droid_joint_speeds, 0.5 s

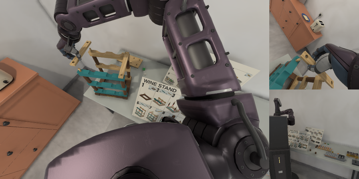R joints 113 2 -109 85 99 -41 15, 495 179 333, 11 -5 -99, 39 92 -1, 19, tips 14 23 104, 19 55 105, 5 55 105, -9 36 47, -18 35 43. Torso joints 721. Base. Camera 113 -14 642, 44 -11 -89, -23 -97 0

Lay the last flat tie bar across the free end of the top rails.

[-0.03, -0.02, -0.02, 0.00, -0.04, 0.02, 0.03, 0.94, 0.000, 0.000, 0.000, 0.000, 0.000, 0.000, 0.000, 0.000, 0.000, 0.000, 0.000, 0.000, 0.000, 0.000, 0.000, 0.000, 0.000, 0.000, 0.000]
